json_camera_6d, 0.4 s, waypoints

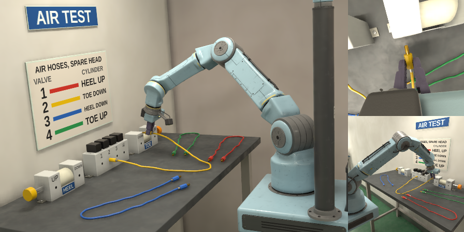R -105 64 1885, -19 90 39, 44 -28 85, 13. Base. Camera 1346, -7 -98 -20
{"arm": {"position": [-0.105, 0.064, 1.885], "rotation": [-0.879, -0.333, 0.341, 0.438, -0.283, 0.853], "gripper": 0.013}, "base": [0.000, 0.000, 0.000]}

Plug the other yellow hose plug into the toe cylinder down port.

{"arm": {"position": [-0.102, 0.086, 1.893], "rotation": [-0.879, -0.333, 0.342, 0.439, -0.283, 0.853], "gripper": 0.000}, "base": [0.000, 0.000, 0.000]}
